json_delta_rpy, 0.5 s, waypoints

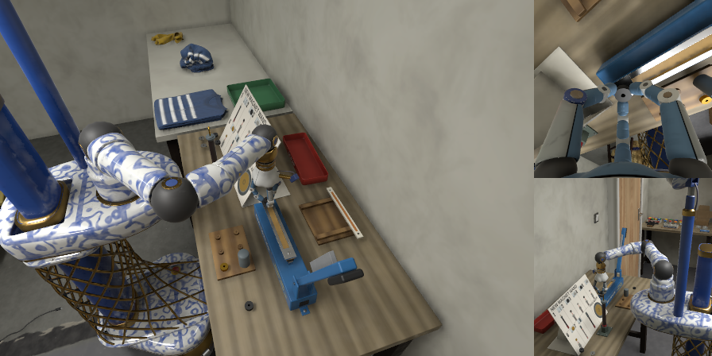R 486 -97 867, 0 -1 -100, -88 -47 0, 22, tips 0 -19 146, 17 9 146, -16 9 146. Base. Camera 294 -780 1642, 20 70 -69, 96 -30 -2

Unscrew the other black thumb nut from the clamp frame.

{"arm": {"position": {"x": 0.2, "y": -0.2, "z": 2.5}, "rotation": {"roll": 0.0, "pitch": -0.4, "yaw": -46.9}, "grip": 0.19, "thumb": {"thumb_x": 0.0, "thumb_y": -2.0, "thumb_z": 0.0}, "index": {"index_x": 2.9, "index_y": 1.5, "index_z": 0.1}, "middle": {"middle_x": -2.6, "middle_y": 1.4, "middle_z": 0.2}}, "base": {"forward": 0.1, "left": 0.1, "turn_left": 0.0}}
